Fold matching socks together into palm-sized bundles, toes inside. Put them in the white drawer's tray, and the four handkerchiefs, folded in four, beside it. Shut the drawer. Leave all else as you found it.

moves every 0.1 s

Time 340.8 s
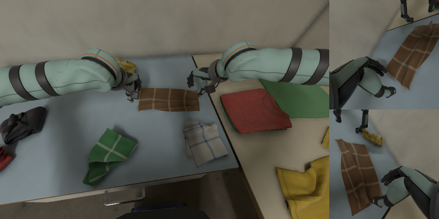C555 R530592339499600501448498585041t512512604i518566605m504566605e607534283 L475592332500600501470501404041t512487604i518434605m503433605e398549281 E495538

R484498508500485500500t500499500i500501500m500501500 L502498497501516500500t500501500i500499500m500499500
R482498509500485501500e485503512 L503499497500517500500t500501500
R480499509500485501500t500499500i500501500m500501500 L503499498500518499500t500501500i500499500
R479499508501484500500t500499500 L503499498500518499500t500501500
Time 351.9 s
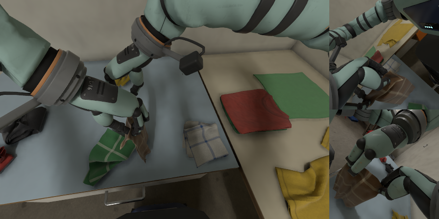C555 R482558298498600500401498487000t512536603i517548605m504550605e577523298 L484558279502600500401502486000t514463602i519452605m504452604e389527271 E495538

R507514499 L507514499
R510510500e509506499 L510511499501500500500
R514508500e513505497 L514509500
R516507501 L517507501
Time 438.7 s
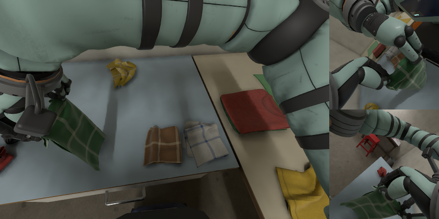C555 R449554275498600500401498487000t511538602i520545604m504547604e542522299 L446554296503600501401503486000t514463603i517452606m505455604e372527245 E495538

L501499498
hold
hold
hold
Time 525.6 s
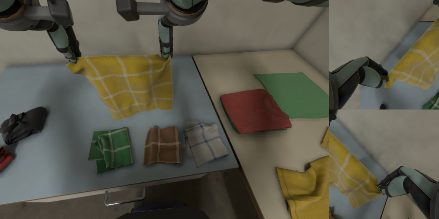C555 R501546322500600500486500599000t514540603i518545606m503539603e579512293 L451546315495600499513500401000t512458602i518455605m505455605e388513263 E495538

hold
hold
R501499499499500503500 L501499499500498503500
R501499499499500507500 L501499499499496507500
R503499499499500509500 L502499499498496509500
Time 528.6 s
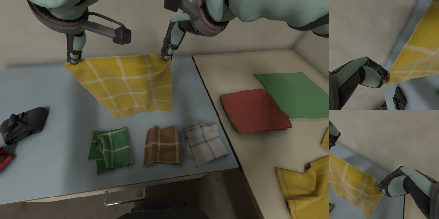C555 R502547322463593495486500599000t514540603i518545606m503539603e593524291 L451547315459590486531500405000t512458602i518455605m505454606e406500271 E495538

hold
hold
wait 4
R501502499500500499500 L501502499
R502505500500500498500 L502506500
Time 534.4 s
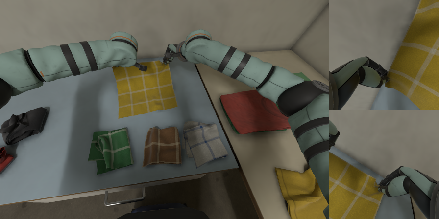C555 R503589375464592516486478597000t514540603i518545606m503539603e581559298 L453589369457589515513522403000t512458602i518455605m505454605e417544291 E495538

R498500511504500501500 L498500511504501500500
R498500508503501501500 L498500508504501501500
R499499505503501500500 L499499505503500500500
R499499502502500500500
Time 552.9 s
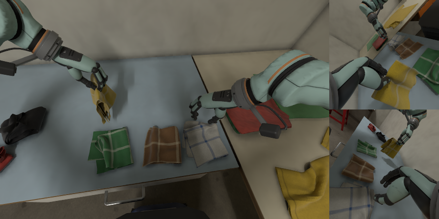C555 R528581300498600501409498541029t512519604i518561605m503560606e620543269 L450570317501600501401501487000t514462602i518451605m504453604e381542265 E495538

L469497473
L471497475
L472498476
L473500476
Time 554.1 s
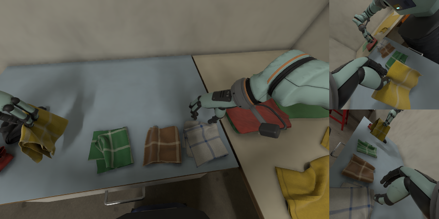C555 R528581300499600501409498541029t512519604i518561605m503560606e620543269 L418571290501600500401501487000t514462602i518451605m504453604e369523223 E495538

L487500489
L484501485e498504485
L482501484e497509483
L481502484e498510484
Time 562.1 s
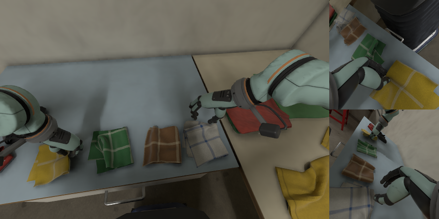C555 R528581300499600501409498541029t512519604i518561605m503560606e620543269 L430602282450587493414450489000t514462602i518451605m504453604e375521249 E495538

L507506500500500502500
L505505500500500502500
L503503500
L502501499
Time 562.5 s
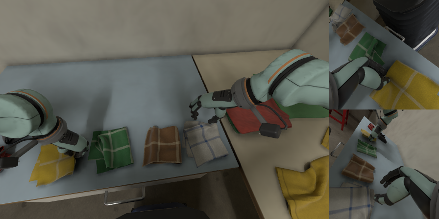C555 R528581300499600501409498541029t512519604i518561605m503560606e620543269 L432604282448585493416447489000t514462602i518451605m504453604e377522254 E495538

hold
hold
hold
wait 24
L500499499500500498500t502479489i498520491
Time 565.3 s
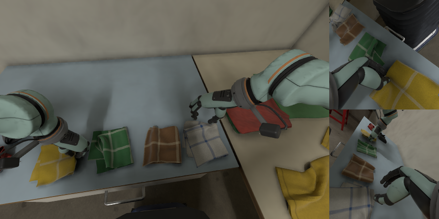C555 R528581300499600501409498541029t512519604i518561605m503560606e620543269 L432604282448585493416448489000t514462602i518451605m504453604e377522254 E495538

L501498500501500496500t501491496i499512495m499503498
L501498499501500494500t499505502i499502499m499499501
L501498499501500493500t499510503i499498500m499497501
L502498499501500492500t499514503i499495500m500493502
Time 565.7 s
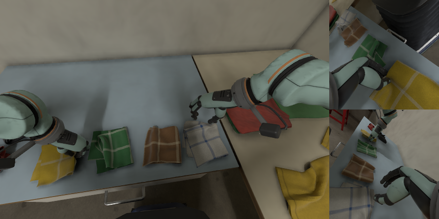C555 R528581300499600501409498541029t512519604i518561605m503560606e620543269 L433604282455589494412455488001t513465603i518452605m503452605e375523250 E495538

L503498499501500492500t499511502i500496501m500496501
L503498500501500492500t500508500i500494500m500494500
L503498500502500491500t500501500i500499500m500499500
L503498499502500491500t500504500i500495500m500495500
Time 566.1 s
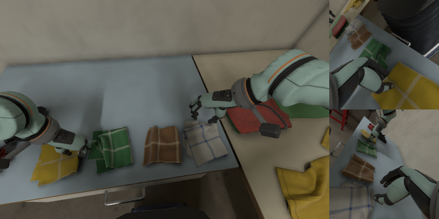C555 R528581300499600501409498541029t512519604i518561605m503560606e620543269 L435604282467594496406467487018t513476605i518446605m503446605e373524245 E495538

L503498499501500492500t500501500i500499500m500499500
L504499500501500492500t500505500i500495500m500496500
L504499500501500492500t500501500i500499500m500499500
L504498500501500493500t500503500i500497500m500497500
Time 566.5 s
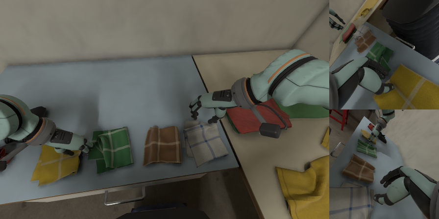C555 R528581300499600501409498541029t512519604i518561605m503560606e620543269 L436604283479598497403479487024t513479605i518442606m503443606e371526242 E495538

L505498499501500493500t500501500i500499500
L505499499501500493500t500503500i500498500m500497500
L504499500501500494500t500501500m500499500
L503499500501500495500t500502500i500498500m500498500
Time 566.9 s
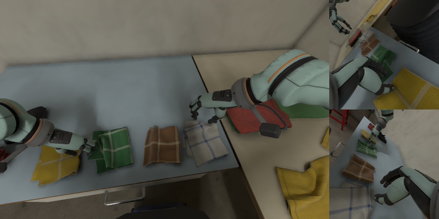C555 R528581300499600501409498541029t512519604i518561605m503560606e620543269 L439604283489599498401489487028t512481605i518441606m503440606e370526240 E495538

L502499500501500496500m500499500
hold
L501499499500500499500
hold
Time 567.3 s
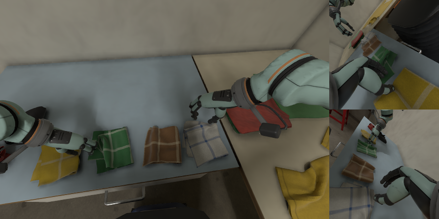C555 R528581300499600501409498541029t512519604i518561605m503560606e620543269 L439604283493600499401493487030t512482605i518439606m503439606e370527240 E495538

L500498499
L500498499
hold
L501494499
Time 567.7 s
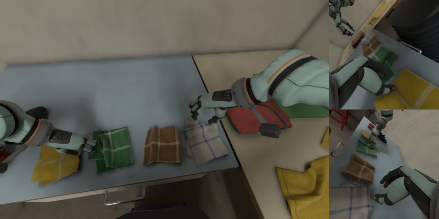C555 R528581300499600501409498541029t512519604i518561605m503560606e620543269 L439604283493600499401493487030t512482605i518439606m503439606e370527240 E495538

L501489499501500499500
L501485499501500498500
L501482499500500497500
L500481500500499497500
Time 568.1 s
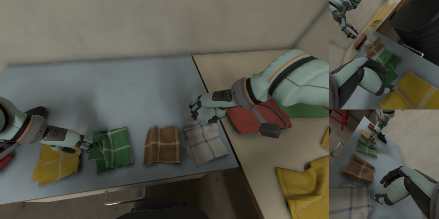C555 R528581300499600501409498541029t512519604i518561605m503560606e620543269 L440598283496600500401496487030t512482605i518439606m503439606e369526236 E495538

L498482501500497498500
L497482502500496498500
L496482503501495497500
L497486504501496497500
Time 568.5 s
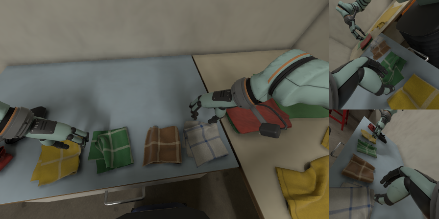C555 R528581300499600501409498541029t512519604i518561605m503560606e620543269 L439591285500600500402500481030t512482605i518439606m503439606e369524231 E495538

L498490502500497498500
L499494501500498499500
hold
hold
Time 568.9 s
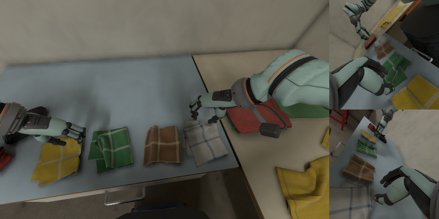C555 R528581300499600501409498541029t512519604i518561605m503560606e620543269 L438588286502600500402502478030t512482605i518439606m503439606e369524230 E495538

hold
R496499498500502500500 L496497501499496500500
R491499497500505500500 L492494504498491499500
R483498496500507500500 L486491507498488498500
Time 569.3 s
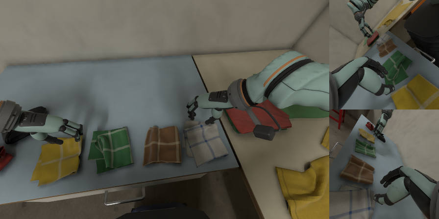C555 R525581299499600501411499546029t512519604i518561605m503560606e619544271 L436587287503600498405502469030t512482605i518439606m503439606e368524228 E495538

R476498495500509500500 L481488510498486499500
R471498493500509500500 L479486512497484499500
R469499492500510500500 L479485514497483498500
R468499492500510500500 L480485514497483498500
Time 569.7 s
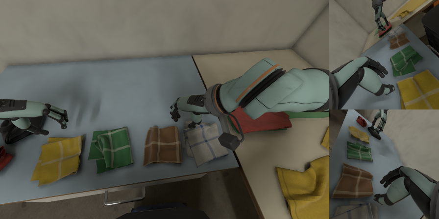C555 R512581297499600500419499558029t512519604i518561605m503560606e608545284 L427581293506600495415503447030t512482605i518439606m503439606e368524223 E495538

R469498492501510501500t500499500 L483486513497484498500
R470498493501510501500 L487487511496485497500
R472499493500510500500i500501500m500501500 L490488510495486496500
R472499493500510500500 L492489510495487494500
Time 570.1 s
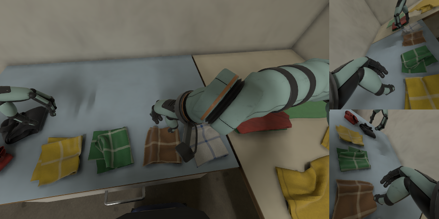C555 R499581294500600501429499570030t512518604i518561605m503561606e590543296 L421576298514598490430503429030t512482605i518439606m503439606e368523221 E495538

R470500493500510501500t501499500 L493489510496487493500
R469501493500510501500 L493489510496486493500
R470501493501510501500m500501500 L494489510495486493500
R471501493501510500500t500499500 L495489509495487494500
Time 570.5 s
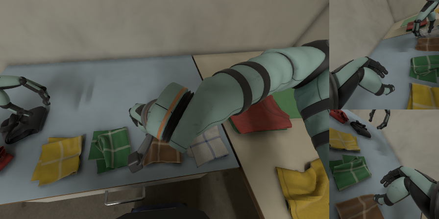C555 R485582292499600502441498580032t513517604i518561605m503562606e571539302 L418572303527595486446503416030t512482605i518439606m503439606e369523221 E495538

R471502493500510500500i500501500 L495489509495487494500
R471502493500510501500 L496490508496488494500
R472502494500510501500t500499500 L497492507496488494500
R474503494501509501500e463498496 L497493505496489494500
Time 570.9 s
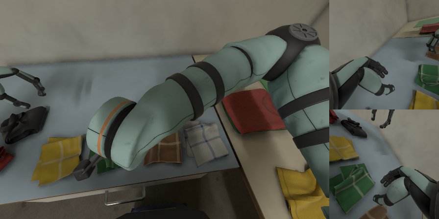C555 R472584290500600501454499589033t513516604i518562605m503562606e552533303 L416569307539591486463501407030t512482605i518439606m503439606e369523222 E495538

R475504494501508501500 L498493504497491495500i500501500m500501500
R476504495500508501500 L498494504498493496500
R476505496500507501500 L498495504499495496500t500499500
R475508496500506500500 L499495504499496497500
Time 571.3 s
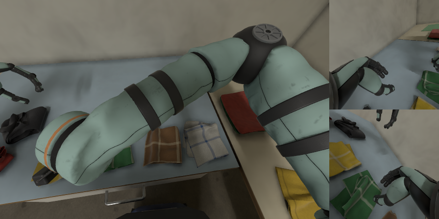C555 R461587288500600502465498594034t513516604i518562605m503562606e537533300 L415567309546588487473500404029t512481605i518440606m503440606e369523222 E495538

R475509496501506500500 L499495503499496497500i500501500m500501500
R476510496501506501500 L499495502500496497500t500499500
R478511495500506501500 L499496502500496497500t500498500i500501500
R481511496500506501500 L499496501500496497500t500499500i500501500m500501500
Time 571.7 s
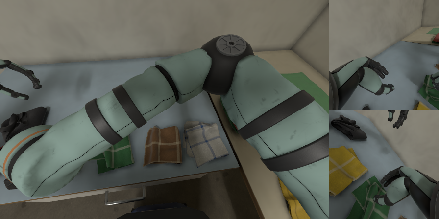C555 R450593287500600502474498597034t513516604i518562605m503562606e524534295 L415566311551585489478500402026t513480605i518441606m503441606e369523222 E495538

R484511497501505501500e482513492 L500496501499497497500t500499500i500501500
R489510497501504501500 L501497501499498498500m500501500
R493510498500503501500 L501498500500498499500
R496510499
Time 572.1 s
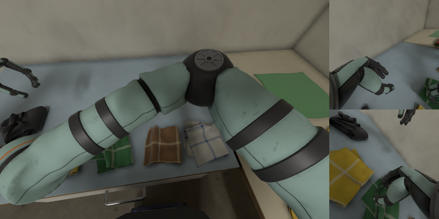C555 R445598286500600502480498598034t513516604i518562605m503562606e517538292 L415565311554584490482500402025t513480605i518442606m503442605e369523221 E495538

R498511499
R499509498
R500507499
hold
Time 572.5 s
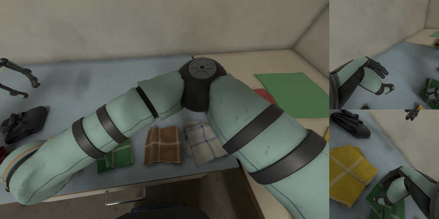C555 R444602286500600502479498598034t513516604i518562605m503562606e516541291 L414565311554584490482500402025t513480605i518442606m503442605e369523221 E495538

R501499499
hold
L501498499
hold
R501499499
hold
R502499499 L502498500
hold
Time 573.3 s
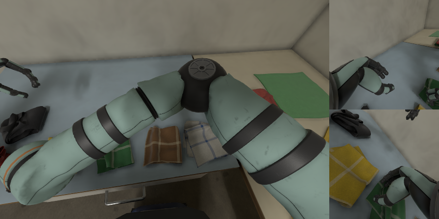C555 R444602286500600502479498598034t513516604i518562605m503562606e516542291 L415565311554584490482500402025t513480605i518442606m503442605e369523222 E495538

L502498499
hold
hold
R500501499
R500504499 L501498499
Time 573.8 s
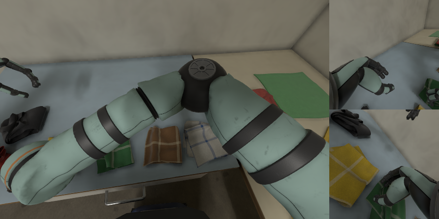C555 R444603286500600502479498598034t513516604i518562605m503562606e516542291 L415565311554584490482500402025t513480605i518442606m503442605e369523222 E495538

R500507499
R499508499501500500500
R499507499
R501505499
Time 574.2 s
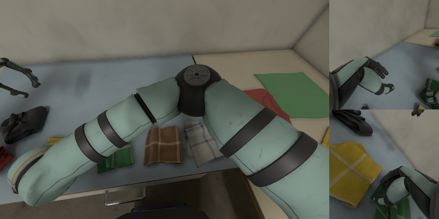C555 R443607286500600503479497598034t513516604i518562605m503562606e515544291 L415565311554584490482500402025t513480605i518442606m503442605e369523222 E495538

R501503499
R501504499
hold
R501504500m500501500
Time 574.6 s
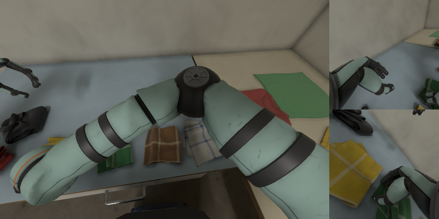C555 R443607286500600503479497598033t513517604i518562605m503562605e515545291 L415565312554584490482500402025t513480605i518442606m503442605e369523222 E495538

hold
Rm500501500
Rt500501501i500498500m500499500
Rt501505500i500496500m500498500
R501504501t501513498i499491498m500495499
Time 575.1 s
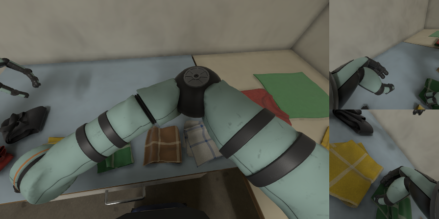C555 R443607286500600502479498598031t512517604i518560605m503561605e515545291 L415565312554584490482500402025t513480605i518442606m503442605e369523222 E495538

Rt502523494i499485496m500492498
R501504502t503530490i499482494m500489497
hold
R501501500t501511496i500492498m500494500
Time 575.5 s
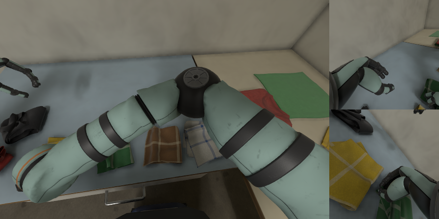C555 R443608287500600503479497598002t514536600i517548602m503553602e515545291 L415565312554584490482500402025t513480605i518442606m503442605e369523222 E495538

R501500499501500501500t501509496i500493498
R501500500t500508497m500496500
Rt500508497i500493498m500496500
R501501500501500500500
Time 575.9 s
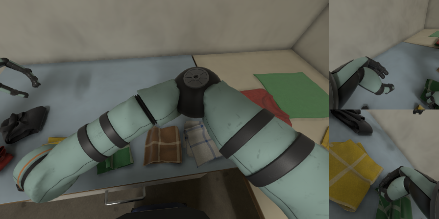C555 R443608288499600504479496598000t515536601i517548603m503550603e515545291 L415565312554584490482500402025t513480605i518442606m503442605e369523222 E495538

R501501500i500492498
R501501501t500512495i500490497m501495499
R501501501501500500500t501514494i500489496
Rt501518491i499487494m500494498
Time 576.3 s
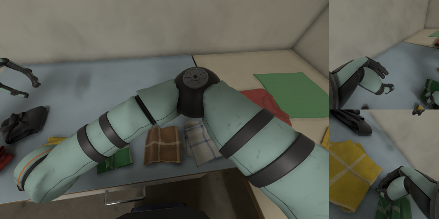C555 R443608288499600506479494598000t515535601i518546603m504548603e515545291 L415565312554584490482500402025t513480605i518442606m503442605e369523222 E495538

R501502501501500501500t502522489i499485493m500493497
Rm500492497
R501501501501500500500i501484493
Rt504523488i503483492
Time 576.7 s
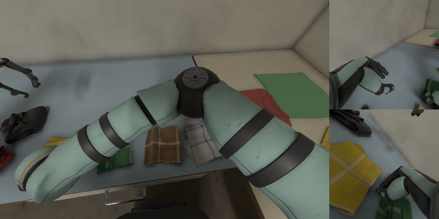C555 R443608289498600508479492598000t513536601i515547604m503546603e515545291 L415565312554584490482500402025t513480605i518442606m503442605e369523222 E495538

R502502500501500500500i502482492m501493497
hold
R501502500
Rt502524487i498481491m500492497
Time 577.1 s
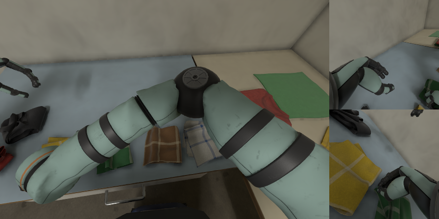C555 R443607289498600508479491597000t516535602i519547604m505546604e515545291 L415565312554584490482500402025t513480605i518442606m503442605e369523222 E495538

hold
R501502499
R502499499
R503495500499498500500m500492496
R504488501499497500500t502525486i498480490
R505482502499496500500
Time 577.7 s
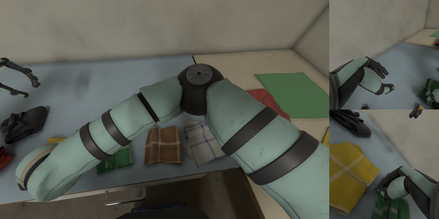C555 R444605289498600507477492597000t515536602i518547605m505545604e517544292 L415565311554584490482500402025t513480605i518442606m503442605e369523222 E495538

R505478502499496499500m499492496
R505476502499496499500
R505476503499495500500
R506476504498493500500
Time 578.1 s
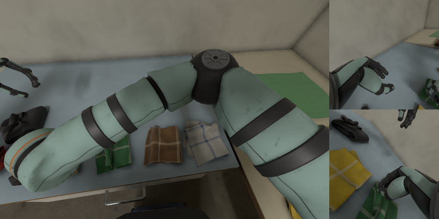C555 R446596291498600506470494595000t515536602i518547605m503545604e521539294 L415565311554584490482500402025t513480605i518442606m503442605e369523222 E495538

R507475505499492499500m501492496
R507473506499491499500
R507471507499490500500
R507470508499489500500i498479490
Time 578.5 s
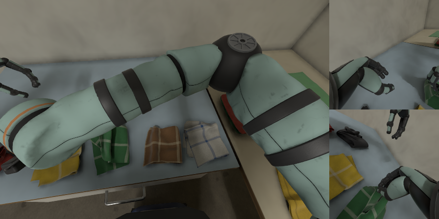C555 R448584293498600504457496590000t516535602i518547605m504544604e529534297 L415565311554584490482500402025t513480605i518442606m503442605e369523222 E495538

R508468509499488499500t501526486
R508468509499488499500e519498506
R508468509499488500500e517500505
R508468510499488500500m500492496
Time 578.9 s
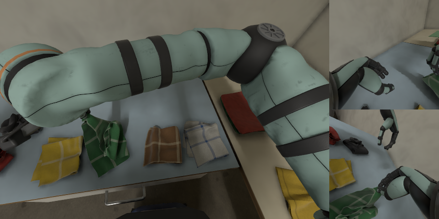C555 R451571298499600502441498581000t516536603i518547605m504544604e537532300 L415565312554584490482500402025t513480605i518442606m503442605e369523222 E495538

R508469510500488500500t501527485i498478489
R508470509500488500500
R509470509499488499500
R509470509499487499500
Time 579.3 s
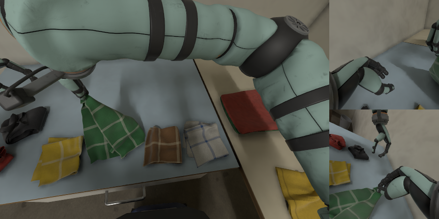C555 R454558302499600501427499568000t516536603i518548605m503544604e544530301 L415565312554584490482500402025t513480605i518442606m503442605e369523222 E495538

R509469509500487500500
R509469509500487500500
R509469509500486500500
R509470510500486500500
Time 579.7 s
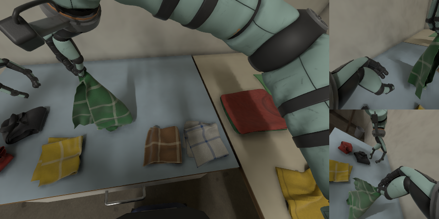C555 R458544307499600500414499551000t516536603i518548605m503543604e547527301 L415565312554584490482500402025t513480605i518442606m503442605e369523222 E495538

R509472509500487500500e500499500
R509473508500487500500e499498499
R509474507500487499500e497495498
R508476505500488500500e497494498
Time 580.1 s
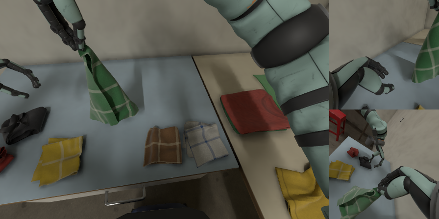C555 R462533311500600500405500533000t517536603i518548605m504542603e547526301 L414565312554584490482500402025t513480605i518442606m503442605e369523222 E495538

R508479504500489500500i498477489e495497499
R508479504500489500500e495494498
R508480504500490500500m501493497e496491497
R509479503501491500500t501527484i498477488e494491497
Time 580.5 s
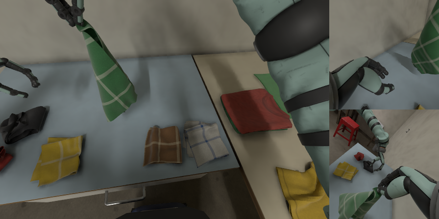C555 R465524313500600500401500516000t516536603i517547606m504542603e546522299 L415565311554584490482500402025t513480605i518442606m503442605e369523221 E495538

R509480502501491500500e493493497
R508482503500491500500t501528484e495492496
R507484502500491500500m499494496
R506487501500492500500
